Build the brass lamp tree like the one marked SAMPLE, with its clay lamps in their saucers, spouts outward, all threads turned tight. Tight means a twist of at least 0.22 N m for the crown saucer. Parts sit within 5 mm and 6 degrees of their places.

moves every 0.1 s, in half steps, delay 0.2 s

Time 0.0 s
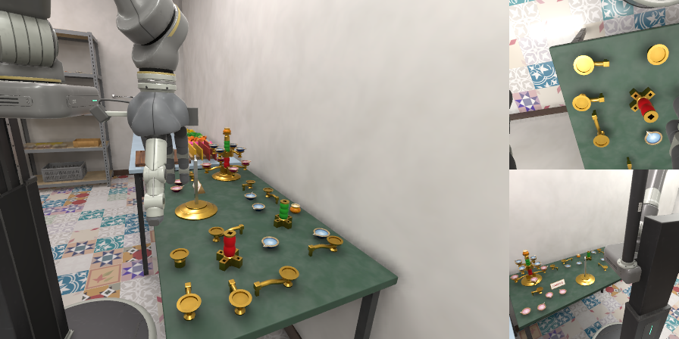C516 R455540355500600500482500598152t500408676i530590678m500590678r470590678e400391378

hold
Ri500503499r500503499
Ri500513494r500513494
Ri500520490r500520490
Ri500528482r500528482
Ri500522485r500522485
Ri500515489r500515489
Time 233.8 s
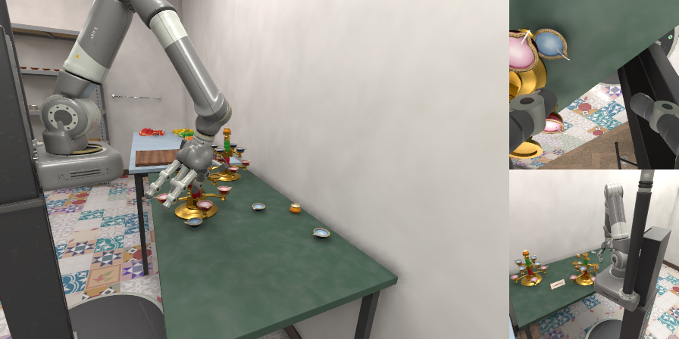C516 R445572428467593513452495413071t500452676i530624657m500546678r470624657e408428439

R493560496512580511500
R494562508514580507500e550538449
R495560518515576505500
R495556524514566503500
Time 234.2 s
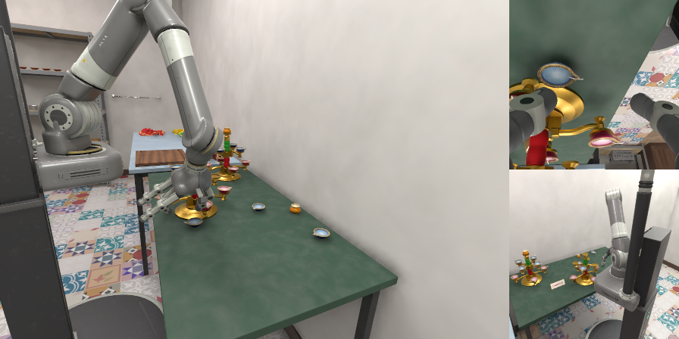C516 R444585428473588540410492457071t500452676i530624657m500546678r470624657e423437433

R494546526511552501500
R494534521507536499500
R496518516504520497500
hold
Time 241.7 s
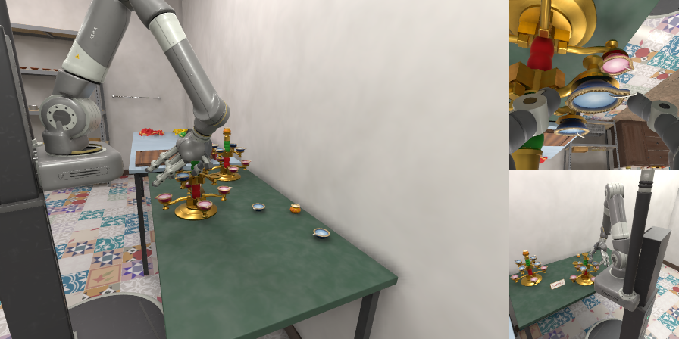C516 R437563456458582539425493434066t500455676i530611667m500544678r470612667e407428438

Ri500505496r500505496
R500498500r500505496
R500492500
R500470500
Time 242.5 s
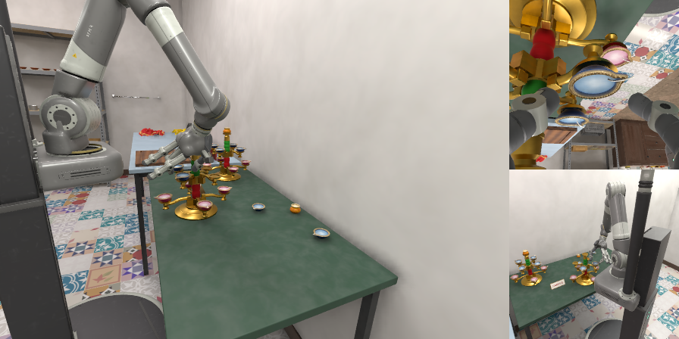C516 R437557456458582539426494433067t500454676i530625657m500544678r470623658e402426437

R595496481496426494500
R591498483497420492500
R589504484497420492500
R584508484500418491500e543534517
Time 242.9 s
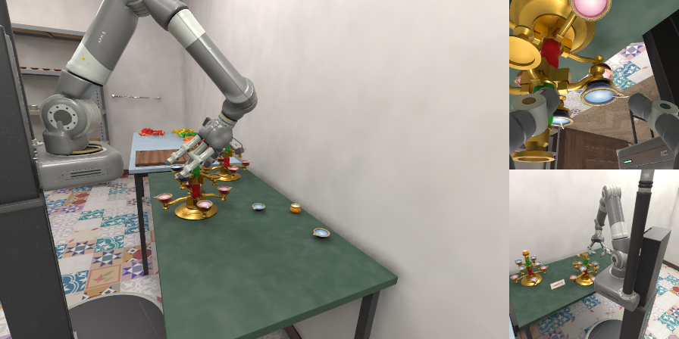C516 R454554451449585516461494408067t500454676i530625657m500544678r470623659e414432441

R579512486501418489500
R575516489503418490500
R572520491505416491500
R569526492505416491500
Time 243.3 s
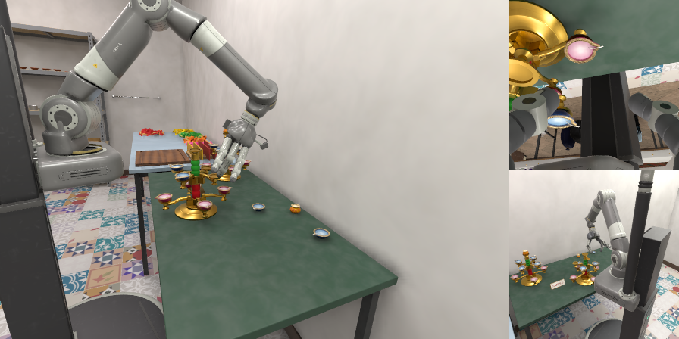C516 R473555447454588486521495402067t500454676i530625657m500544678r470623659e423439446

R567528491506416492500
R564532492508416493500
R562534493508416493500
R561534490509416496500
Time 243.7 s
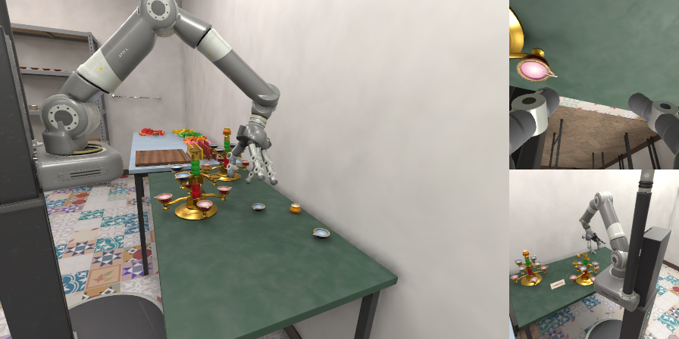C516 R489560445475591466574496433067t500454676i530625657m500544678r470623659e426442449

R563534491511416496500e508500471
R564536490510416498500e513502462
R564534488510416498500
R564534488511416501500
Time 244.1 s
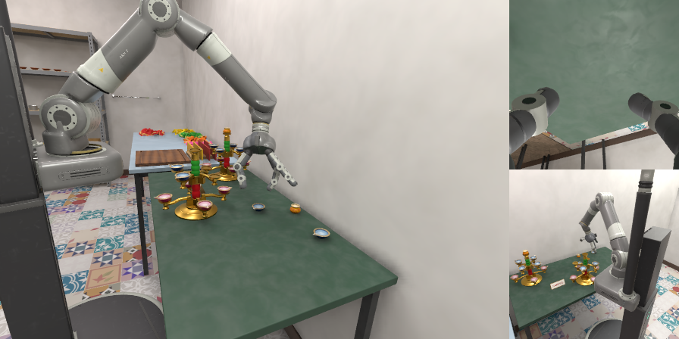C516 R503567443500594465599497490067t500454676i530625657m500544678r470623659e428443446

R565534486510416503500
R568534485509418505500
R570532486508420506500
R570532486508424506500
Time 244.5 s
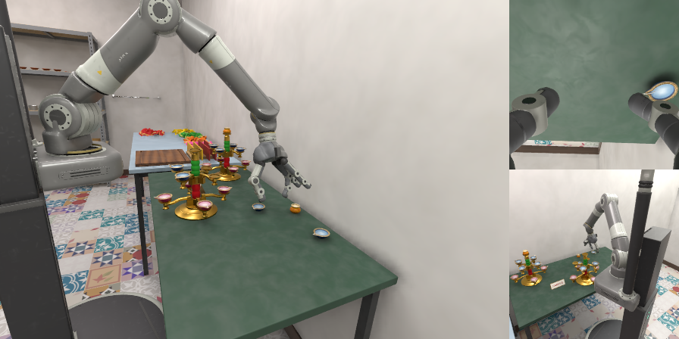C516 R518574441517596477586497551067t500454676i530625657m500544678r470623659e433446436

R568532485506426505500e542564416
R569532483504430504500e542574421
R571530484504434504500
R572532487504438506500
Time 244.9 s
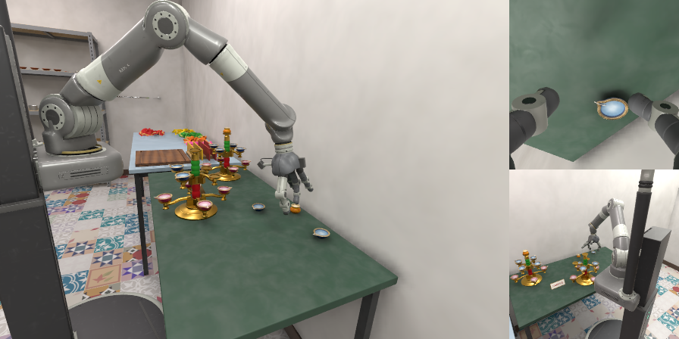C516 R533581439520598492544498590067t500454676i530625657m500544678r470623659e442457420

R572534487502440505500
R571534489500444504500
R556528490499458502500
R540520496500472500500
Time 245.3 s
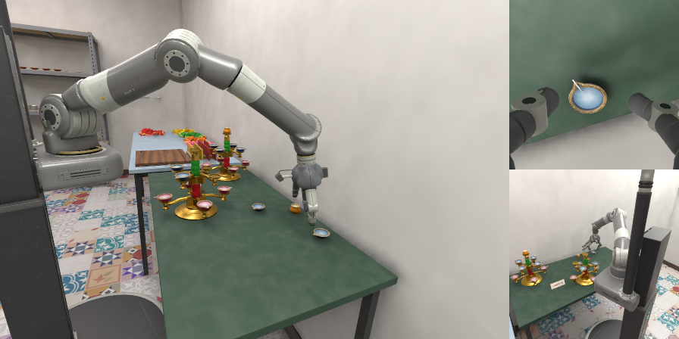C516 R549588436515599503497497600067t500454676i530625657m500544678r470623659e452477411

R521508497498486499500
R507502499498496499500
R500500500
hold
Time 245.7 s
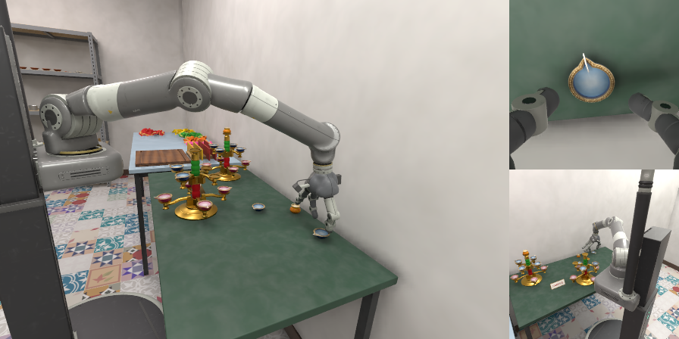C516 R558593434512599506474497597067t500454676i530625657m500544678r470623659e457492413

R500504500
R502522501
R504540502
R504540502
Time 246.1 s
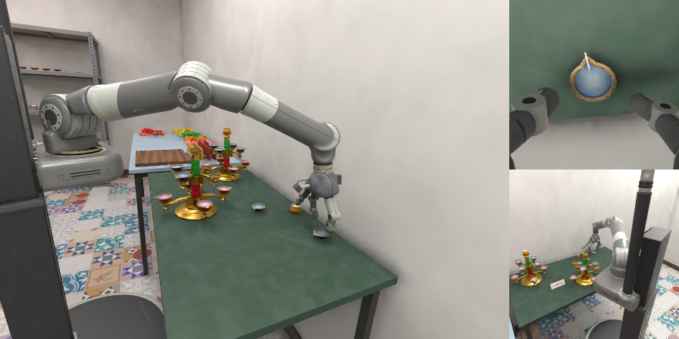C516 R558593434513599506474497596067t500454676i530625657m500544678r470623659e457492413

R504532502
R502520501
R502514501
hold
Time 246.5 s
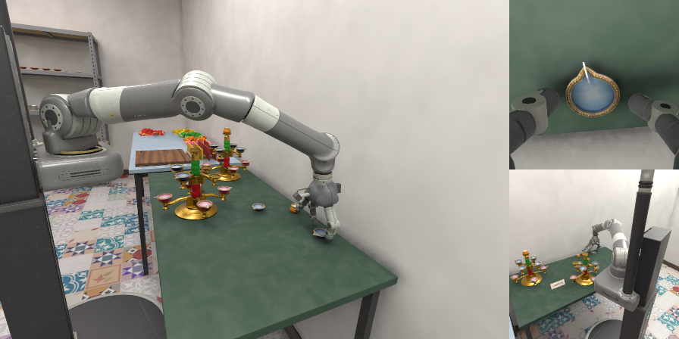C516 R559601435512599506474497596067t500454676i530625657m500544678r470623659e459498415

hold
hold
hold
Rt500504500m500495500r500502498
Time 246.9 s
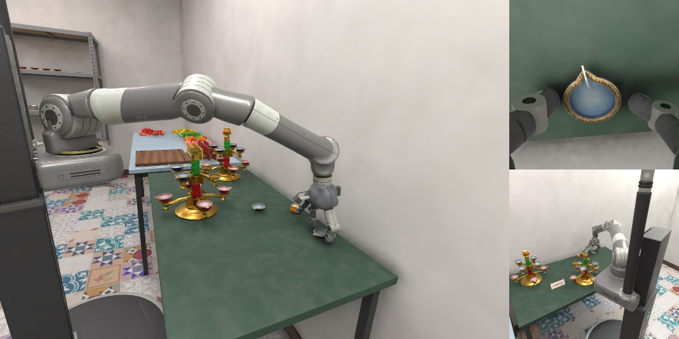C516 R559603435513599506474497596067t500454676i530625657m500544678r470623659e459499415

Rt500511500m500488500
Rt500503500i500499501m500495499r500501499
Rt500502500i500500499m500497500r500502498
Rt500505500m500496500r500503497
hold
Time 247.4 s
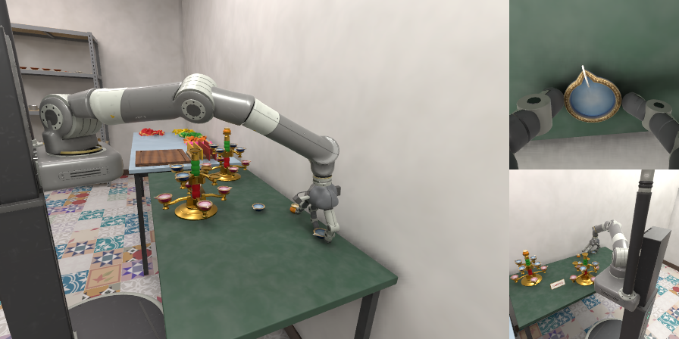C516 R559603435513599506474497597053t500460676i530625657m500537678r470622660e459499415

hold
Rt500501499i500504496m500496499r500503497
Rt500504499i500502498m500491498r500501499
Rt500506498i500497502m500488497r500496503
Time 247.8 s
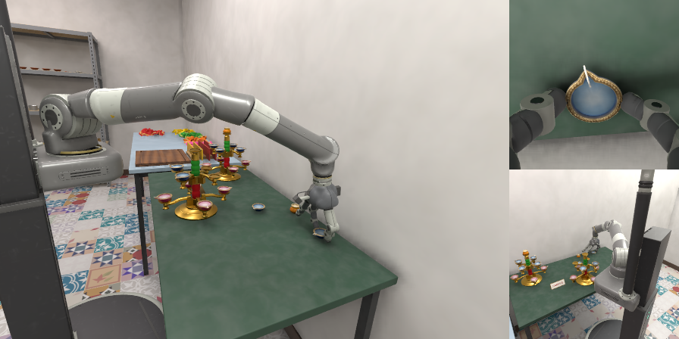C516 R559603435513599506474497597051t500462676i530620661m500536679r470621660e459499415

R500496500i500494505r500493506
R500480500t500508498i500494505m500489497r500492506
R496464504500502500500i500496503r500494504
R470456519500514500500i500497502
R442458536500528500500i500497502r500495503
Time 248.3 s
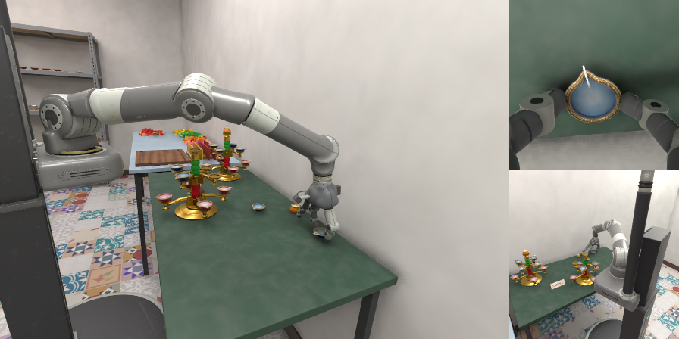C516 R559601435513599506474497597049t500462676i530612667m500534678r470613667e459498415

R419456549499540502500r500494504e465396498
R409454555501548503500i500498501r500493504e460396513
R410454558501554503500e458402530
R410454558501558503500t500507499i500497501
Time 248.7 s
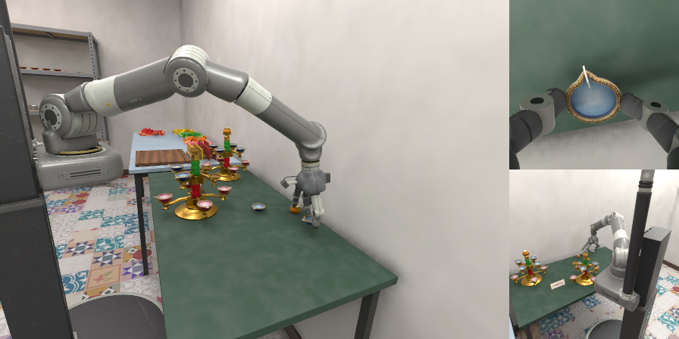C516 R548592442514599503493498600049t500462676i530609670m500534678r470607670e453480414

R413456557501562503500i500496502r500497501
R414456555501564503500i500495503r500497502
R417456554499564502500i500493503r500496502
R417456554499566502500
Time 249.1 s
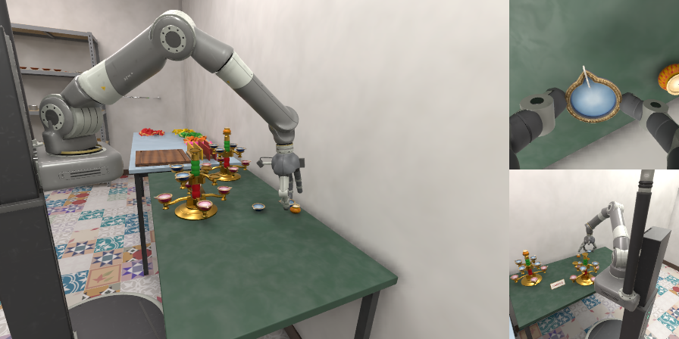C516 R528582454514599498536497593049t500462676i530605671m500534678r470601674e443459422

R418456555501566503500
R419456553501566503500i500496502r500499500
R419456553499566502500e453460539
R419458553499566502500r500498500
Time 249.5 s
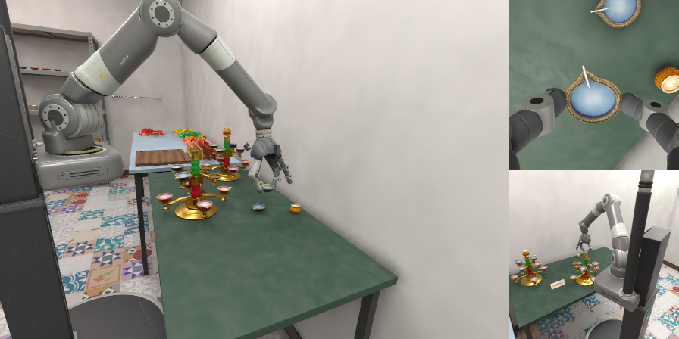C516 R510572465511599492576497565049t500462676i530598675m500534678r470597676e432445434

R417462552499564502500
R413464552499564502500
R409468551499562502500
R408476550499560502500
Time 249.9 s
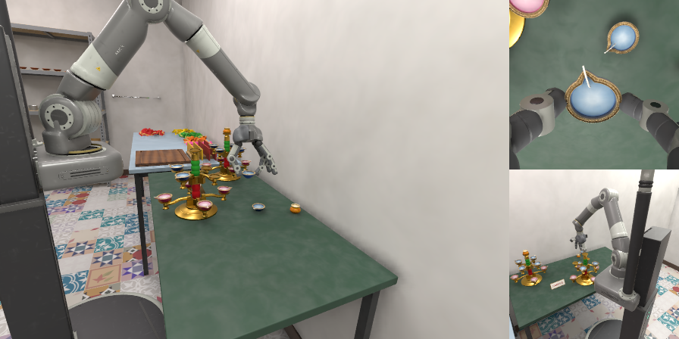C516 R491563477506599488598497520049t500462676i530595676m500534678r470595676e420436443

R403484550499558502500
R401490549497554501500
R406498544496546503500
R417504536498538504500
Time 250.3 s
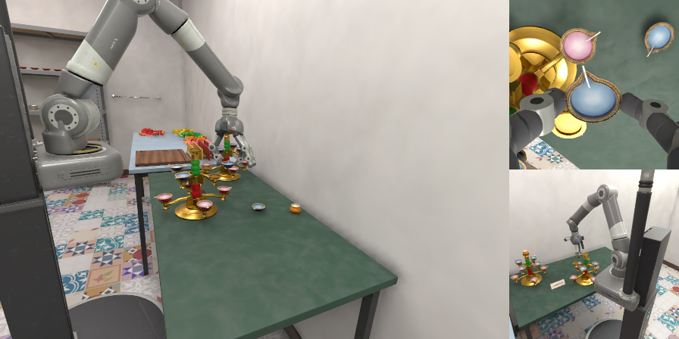C516 R471558487500599486596497474049t500462676i530595676m500534678r470595676e409430448

R437506527499528502500
R455506518500518500500
R478504509
R495500502501502503500
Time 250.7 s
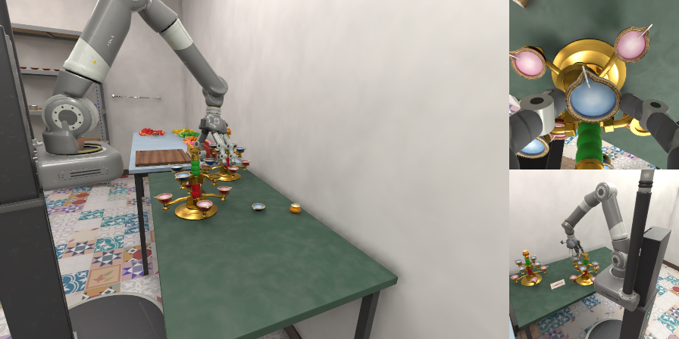C516 R452558496495599485584496447049t500462676i530595676m500534678r470595676e402428452

hold
hold
R500508500500498500500
R500518500
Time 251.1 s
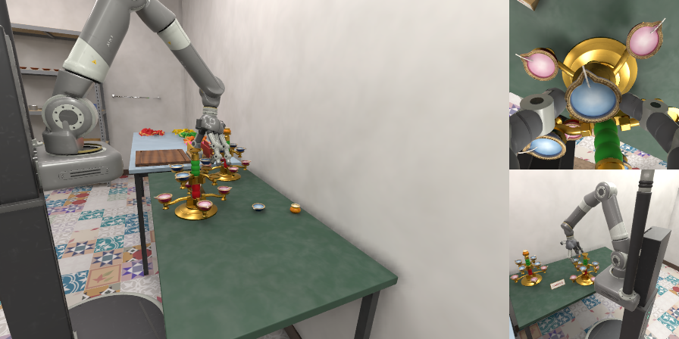C516 R449559497494599485582497443049t500462676i530595676m500534678r470595676e401427452

R500518500
R500514500
R500510500
R500506500
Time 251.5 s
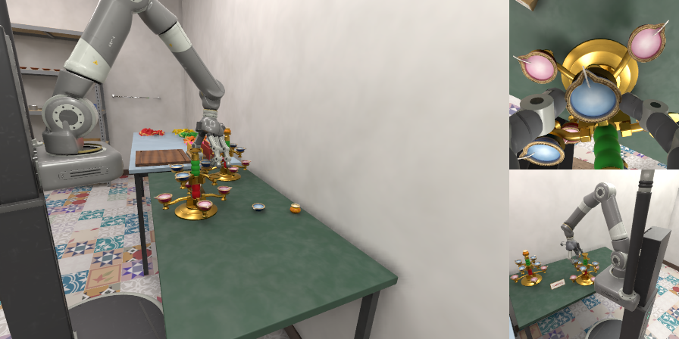C516 R450561497494599485583497444049t500462676i530595676m500534678r470595676e402428453

R500502500
hold
R500500500
hold
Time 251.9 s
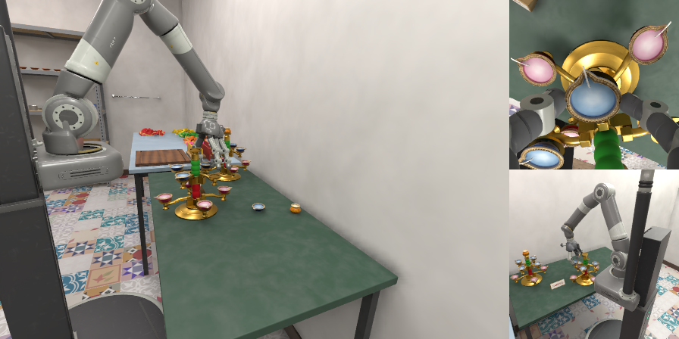C516 R449563497494599485583497444049t500462676i530595676m500534678r470595676e403429454

Rt500506499m500492499
Rt500502500m500497500
Rt500499500m500501500
Rt500498500m500502500
Rt500496500m500503500
Rt500495500m500504500
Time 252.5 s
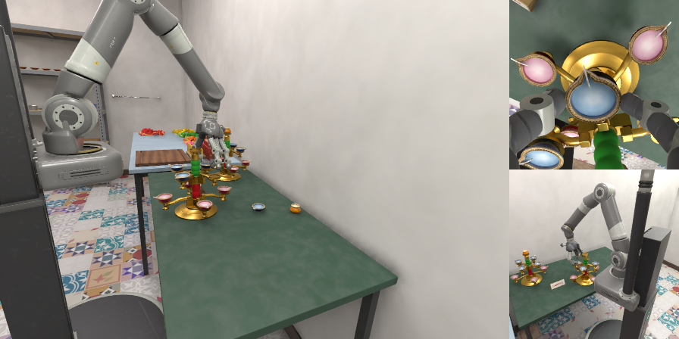C516 R449563497494599485583497444051t500461676i530595676m500535678r470595676e403429454

Rt500493500i500514492m500508500r500514493
Rt500495500i500517491r500517491
Ri500520488r500521488
Ri500516489r500517488
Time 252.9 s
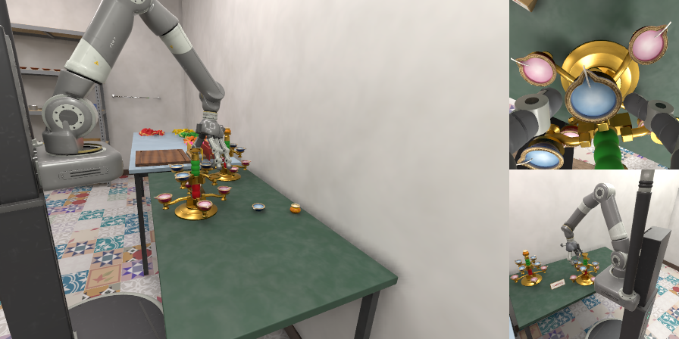C516 R449563497494599485583497444062t500456676i530601673m500541678r470601673e403429454

Ri500513490r500512490
hold
Ri500505496r500505496
R500498500i500502498r500508493
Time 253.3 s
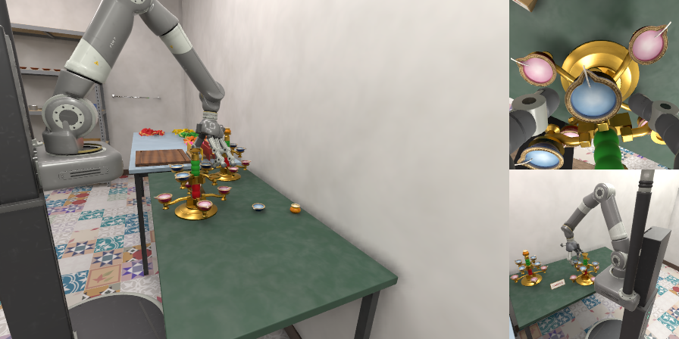C516 R449563497494599485583497444067t500454676i530621660m500544678r470619662e403429454

R500492500e498498490
R500470500r500504496
R505450498i500503497
R531456496504500497500
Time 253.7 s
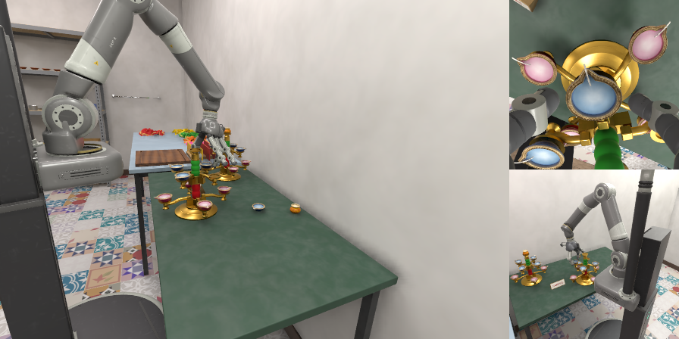C516 R449562497494599485583497444067t500454676i530622659m500544678r470625657e403429453

R564474490508500497500
R589492484511500496500
R599506481511498496500
R598526480507498495500
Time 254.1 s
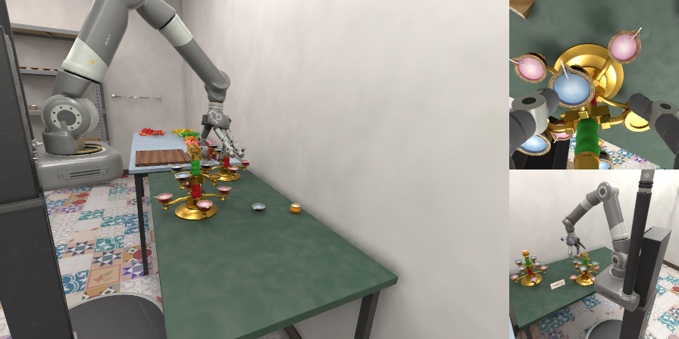C516 R459554495495599489583498444067t500454676i530622659m500544678r470625657e401427450

R593550480506500496500
R591568479506500496500
R590580478504498496500
R583588477503498495500e578558497
